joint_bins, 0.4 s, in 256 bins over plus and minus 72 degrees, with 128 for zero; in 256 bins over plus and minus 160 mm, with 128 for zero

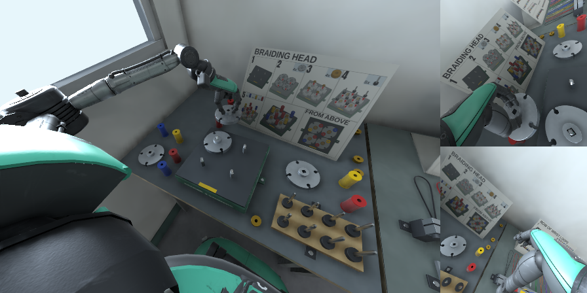R joints 7 122 31 130 102 -66 56, 421 -213 321, 0 0 -100, 100 0 0, 96, tips 15 -12 123, 21 106 124, 4 106 125, -13 107 122, -28 104 102. L joints 69 73 -58 107 90 -60 -12, 521 269 128, 0 1 -100, -75 66 1, 22, tips 15 -29 124, 23 -65 125, 5 -67 125, -10 -42 56, -22 -42 51. Torso joints 219. Base. Head 31 43. Camera 137 43 463, 51 38 -77, 51 -86 -8

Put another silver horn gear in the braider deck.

128 128 128 128 128 128 128 255 128 128 128 128 128 128 128 128 128 128 128 128 128 128 128 127 124 131 145 139 120 113 18 128 128 128 128 128 128 128 128 128 128 128 128 128 128 128 128 128 128 128 128 128
